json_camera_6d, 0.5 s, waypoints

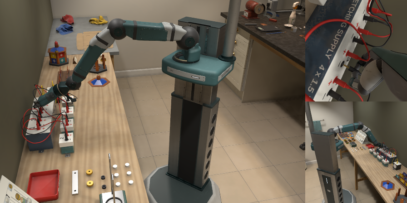R -602 9 1578, -73 17 66, -53 48 -70, 0, tips 18 35 106, 19 56 108, 6 45 62. Base. Camera 947, 1 -86 -50
{"arm": {"position": [-0.602, 0.009, 1.578], "rotation": [0.437, 0.862, 0.258, -0.527, 0.477, -0.703], "gripper": 0.000, "thumb": [0.018, 0.035, 0.106], "index": [0.019, 0.056, 0.108], "middle": [0.006, 0.045, 0.062]}, "base": [0.000, 0.000, 0.000]}

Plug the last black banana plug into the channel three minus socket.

{"arm": {"position": [-0.612, 0.017, 1.582], "rotation": [0.436, 0.863, 0.255, -0.527, 0.475, -0.705], "gripper": 0.001, "thumb": [0.019, 0.046, 0.100], "index": [0.021, 0.045, 0.102], "middle": [0.006, 0.046, 0.062]}, "base": [0.000, 0.000, 0.001]}
